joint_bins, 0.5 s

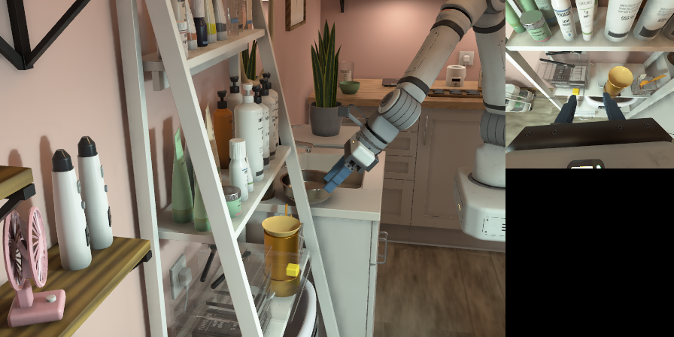R joints -53 23 112 -63 33 -82, 492 391 369, 64 5 -77, 11 -99 2, 49. Torso joints 589. Camera 365 1545 813, 24 -91 -33, -97 -25 -2

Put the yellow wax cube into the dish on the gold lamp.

121 182 89 136 127 142 89 128
